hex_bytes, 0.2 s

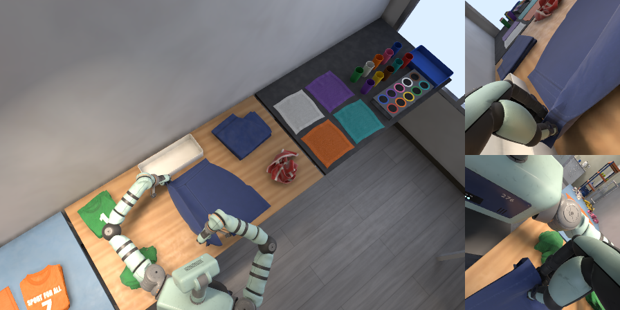R -50 1649 249, 0 100 0, -81 0 -59, 0, tips 9 25 104, 17 36 103, 3 39 106. L -275 1784 582, 0 100 0, -81 1 -59, 1, tips 14 -33 104, 17 -48 105, 4 -46 105. Base. Camera 2662, 5 92 39, 100 -5 0

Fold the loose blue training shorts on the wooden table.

8007F7803808801800FFF8008008008008008008008008008007F9804809800800FFF80080080080080080080080080094F6EF801
